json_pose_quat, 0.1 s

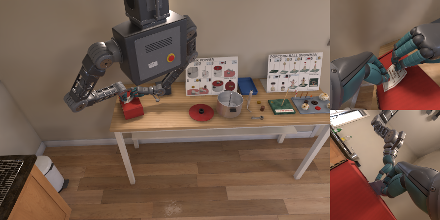R 348 24 118, 54 66 -52, 0 62 79, 0, tips 15 41 123, 21 54 125, 4 52 125, -12 48 121. L 360 78 101, -2 -8 -100, -97 22 0, 0, tips 13 -46 123, 21 -51 125, 4 -52 124, -12 -51 122. Base. Camera -943 488 1221, 63 -36 -69, -54 -84 -6
{"right": {"position": [0.348, 0.024, 0.118], "rotation": [0.254, 0.124, 0.863, 0.420], "gripper": 0.000, "thumb": [0.015, 0.041, 0.123], "index": [0.021, 0.054, 0.125], "middle": [0.004, 0.052, 0.125], "ring": [-0.012, 0.048, 0.121]}, "left": {"position": [0.360, 0.078, 0.101], "rotation": [0.034, 0.622, -0.782, 0.026], "gripper": 0.000, "thumb": [0.013, -0.046, 0.123], "index": [0.021, -0.051, 0.125], "middle": [0.004, -0.052, 0.124], "ring": [-0.012, -0.051, 0.122]}, "base": [0.000, 0.000, 0.000]}

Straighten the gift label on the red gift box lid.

{"right": {"position": [0.347, 0.025, 0.120], "gripper": 0.001, "thumb": [0.015, 0.038, 0.123], "index": [0.021, 0.057, 0.125], "middle": [0.004, 0.055, 0.125], "ring": [-0.012, 0.051, 0.121]}, "left": {"position": [0.357, 0.079, 0.094], "rotation": [0.035, 0.623, -0.781, 0.023], "thumb": [0.018, -0.065, 0.115], "index": [0.019, -0.040, 0.120], "middle": [0.005, -0.047, 0.123]}}
